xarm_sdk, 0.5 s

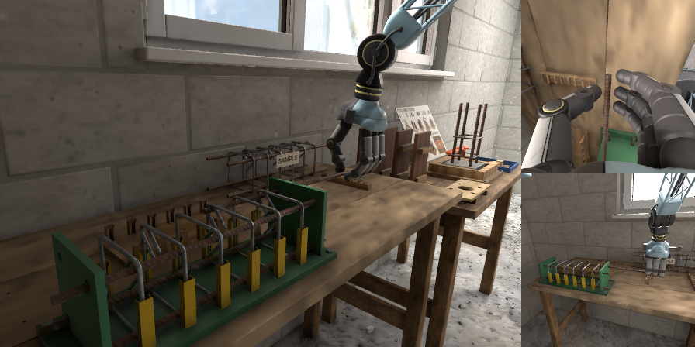R 477 -494 106, 17 -1 -98, -98 13 -17, 20, tips 0 -23 175, 30 20 178, 0 20 178, -30 20 178. Camera 132 344 318, 58 -78 -25, -80 -60 2
arm.set_servo_cartesian([476.8, -493.5, 106.5, -170.0, 0.5, -97.6])
arm.set_gripper_position(111)
arm.move_thumb(0.0, -23.1, 175.3)
arm.move_index(30.3, 20.5, 177.9)
arm.move_middle(0.0, 20.2, 178.0)
arm.move_ring(-30.3, 20.3, 178.0)

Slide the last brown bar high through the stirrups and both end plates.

arm.set_servo_cartesian([475.2, -507.1, 106.6, -170.0, 0.3, -97.7])
arm.set_gripper_position(113)
arm.move_thumb(0.0, -23.6, 175.3)
arm.move_index(30.3, 21.1, 177.7)
arm.move_middle(0.0, 20.2, 177.4)
arm.move_ring(-30.3, 20.2, 177.6)
